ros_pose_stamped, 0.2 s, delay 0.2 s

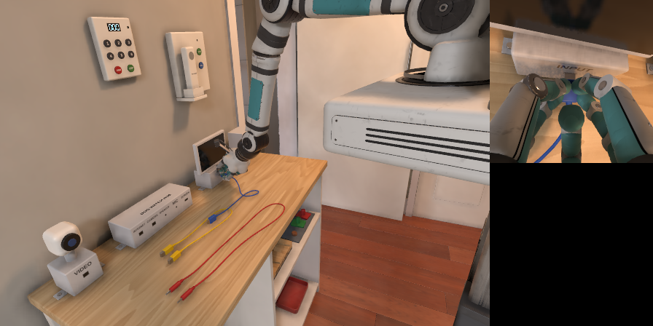R 738 -60 49, 73 -4 -69, -36 -87 -33, 18, tips 0 -14 147, 14 -4 147, 7 15 151, 13 -17 94, -15 -8 149. Base. Camera -38 570 512, 67 -63 -39, -71 -70 -9
pose: {position: {x: 0.7380, y: -0.0599, z: 0.0495}, orientation: {x: -0.886, y: 0.240, z: -0.387, w: 0.083}}
gripper: {position: 0.0184}
thumb: {thumb_x: 0.0000, thumb_y: -0.0142, thumb_z: 0.1468}
index: {index_x: 0.0135, index_y: -0.0044, index_z: 0.1466}
middle: {middle_x: 0.0069, middle_y: 0.0146, middle_z: 0.1514}
ring: {ring_x: 0.0125, ring_y: -0.0172, ring_z: 0.0935}
little: {little_x: -0.0147, little_y: -0.0080, little_z: 0.1488}
base: {forward: 0.0000, left: 0.0000, turn_left: 0.000}

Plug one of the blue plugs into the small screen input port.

pose: {position: {x: 0.7446, y: -0.0580, z: 0.0510}, orientation: {x: -0.886, y: 0.240, z: -0.388, w: 0.083}}
gripper: {position: 0.0034}
thumb: {thumb_x: 0.0000, thumb_y: -0.0139, thumb_z: 0.1464}
index: {index_x: 0.0132, index_y: -0.0043, index_z: 0.1464}
middle: {middle_x: -0.0018, middle_y: 0.0036, middle_z: 0.1451}
ring: {ring_x: 0.0126, ring_y: -0.0173, ring_z: 0.0933}
little: {little_x: -0.0071, little_y: -0.0014, little_z: 0.1445}
base: {forward: -0.0001, left: 0.0002, turn_left: 0.000}
